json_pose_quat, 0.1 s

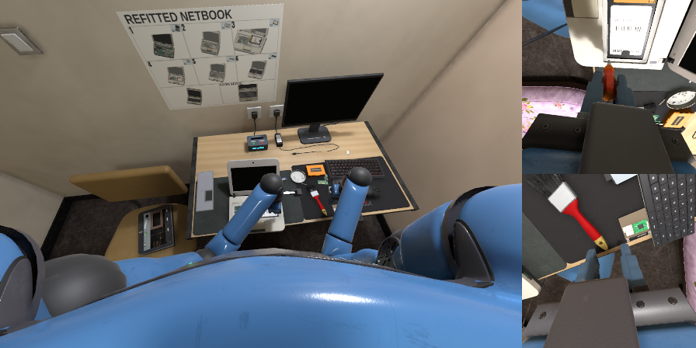R 358 -364 855, -1 1 -100, -18 -98 -1, 32. L 340 -94 877, -4 -15 -99, 99 -17 -1, 20. Base. Head -5 60. Camera 96 -5 1614, 49 -4 -87, -8 -100 0
{"right": {"position": [0.358, -0.364, 0.855], "rotation": [0.003, -0.996, 0.092, 0.003], "gripper": 0.032}, "left": {"position": [0.340, -0.094, 0.877], "rotation": [0.045, 0.762, 0.643, -0.062], "gripper": 0.020}, "base": [0.000, 0.000, 0.000], "head": [-0.081, 1.051]}

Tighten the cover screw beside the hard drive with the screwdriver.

{"left": {"position": [0.335, -0.107, 0.878], "rotation": [0.014, 0.646, 0.762, -0.032], "gripper": 0.000}}
